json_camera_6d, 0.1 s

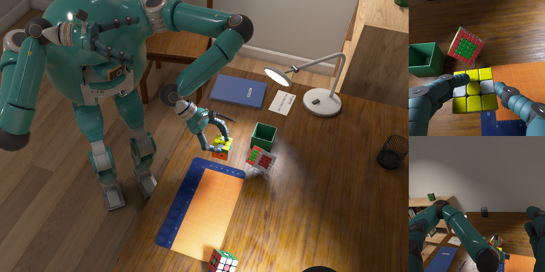R -195 -257 1049, 99 6 8, -1 84 -55, 126, tips 0 -75 146, 12 74 147, -12 74 147. L 56 21 1303, 67 62 40, -42 77 -49, 40, tips 0 30 145, 12 -17 144, -12 -36 147. Camera 1136, 1 -64 -76
{"right": {"position": [-0.195, -0.257, 1.049], "rotation": [0.101, -0.544, -0.833, -0.011, 0.836, -0.548], "gripper": 0.126, "thumb": [0.000, -0.075, 0.146], "index": [0.012, 0.074, 0.147], "middle": [-0.012, 0.074, 0.147]}, "left": {"position": [0.056, 0.021, 1.303], "rotation": [0.613, -0.157, -0.774, -0.418, 0.767, -0.486], "gripper": 0.040, "thumb": [0.000, 0.030, 0.145], "index": [0.012, -0.017, 0.144], "middle": [-0.012, -0.036, 0.147]}}

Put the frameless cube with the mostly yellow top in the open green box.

{"right": {"position": [-0.195, -0.257, 1.049], "rotation": [0.101, -0.545, -0.833, -0.012, 0.836, -0.548], "gripper": 0.126, "thumb": [0.000, -0.075, 0.146], "index": [0.012, 0.074, 0.147], "middle": [-0.012, 0.074, 0.147]}, "left": {"position": [0.085, -0.019, 1.318], "rotation": [0.599, -0.141, -0.788, -0.450, 0.755, -0.477], "gripper": 0.025, "thumb": [0.000, 0.015, 0.141], "index": [0.012, -0.017, 0.144], "middle": [-0.012, -0.015, 0.143]}}
